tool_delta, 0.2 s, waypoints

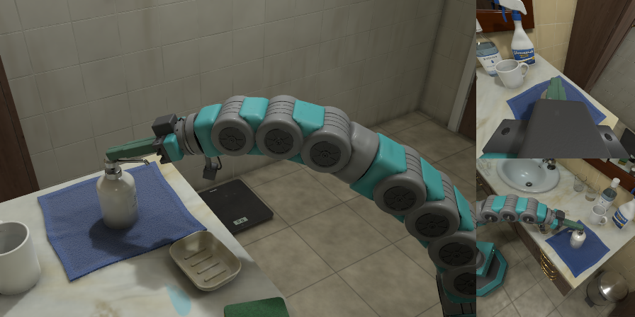R -216 500 719, -92 35 17, 18 0 98, 0. Camera 1457, 0 58 81, 100 0 0

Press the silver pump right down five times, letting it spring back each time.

R508500501500497500501
